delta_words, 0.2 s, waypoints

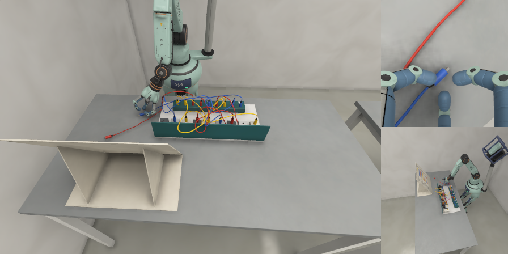R -273 659 712, -54 81 -23, -71 -30 63, 26, tips 0 -21 133, 18 11 133, -18 10 133. Base. Camera 688, -2 74 67, 100 2 0

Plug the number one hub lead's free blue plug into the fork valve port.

R left 5 down 15 near 2 tipaway 0 open 1t500500500i500500500m500501500 B500500500
